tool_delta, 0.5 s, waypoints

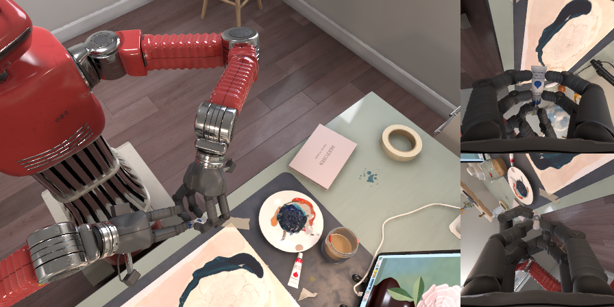R -118 665 234, 63 64 44, -74 66 10, 8, tips 18 -12 147, 18 11 146, -18 6 146, -18 -7 146. L -78 713 241, -20 78 -60, 75 -27 -60, 17, tips 18 18 130, 18 -15 130, -18 -15 130, -18 15 130. Camera 1603, -1 86 51, 100 1 0

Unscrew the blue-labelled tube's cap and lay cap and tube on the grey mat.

R503504478499501502492t500507497i500492497m500495498r500505498 L522504489503504514485t500498499i498504498m499502499r498498499
